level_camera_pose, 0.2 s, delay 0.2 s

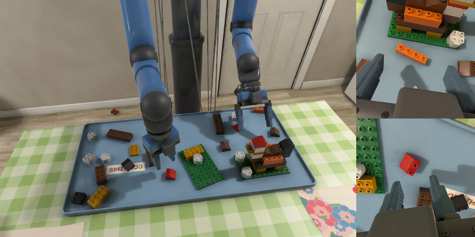R -65 590 428, 1 100 0, -81 1 -58, 42. L 253 604 580, 10 73 -67, -99 0 -15, 94. Base. Camera 674, -3 69 72, 100 4 0
R484648357501600500419501442042 L563651395510573433401500485094 B500500500

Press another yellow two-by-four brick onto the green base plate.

R459650347500600500431500428078
